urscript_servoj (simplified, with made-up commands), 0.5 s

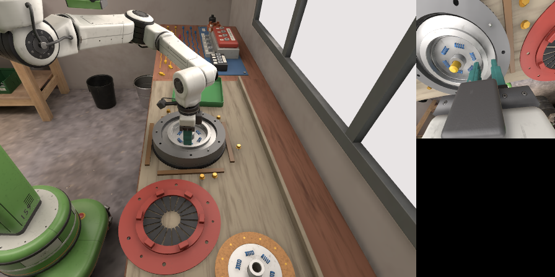R joints -64 82 103 111 -78 -81 -49, 713 51 127, 0 0 -100, 0 -100 0, 26. Torso joints 547. Base. Camera 750 -564 696, 4 73 -68, 100 0 6
servoj([-1.1212, 1.4268, 1.7960, 1.9435, -1.3571, -1.4173, -0.8541])
rq_move(184)
set_torso([0.547])
set_base([0.000, 0.000, 0.0000])

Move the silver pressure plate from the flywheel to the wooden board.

servoj([-1.1221, 1.4100, 1.8142, 1.9300, -1.3323, -1.4054, -0.8463])
set_base([0.000, 0.000, 0.0002])
